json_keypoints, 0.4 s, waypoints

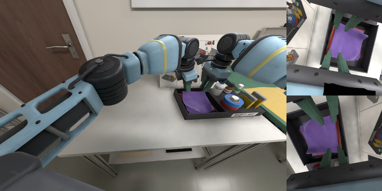R 682 -192 77, -2 7 -100, 95 30 0, 20. L 658 -106 76, 10 -32 -94, -95 -31 0, 20. Base. Head 14 43. Camera 227 20 386, 71 18 -68, 24 -97 0
{"right": {"points": [683.8, -200.6, 196.8, 662.7, -198.3, 77.0, 700.8, -186.2, 77.2]}, "left": {"points": [645.8, -67.6, 189.2, 638.9, -112.3, 76.2, 677.4, -99.9, 76.2]}, "base": [0.0, 0.0, 0.000], "head": [0.244, 0.751]}

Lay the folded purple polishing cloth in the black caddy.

{"right": {"points": [683.7, -199.5, 213.8, 662.4, -198.1, 94.1, 700.7, -186.2, 94.1]}, "left": {"points": [644.7, -56.6, 202.2, 637.5, -101.2, 89.2, 676.0, -88.9, 89.1]}, "base": [-0.4, 0.1, 0.000]}
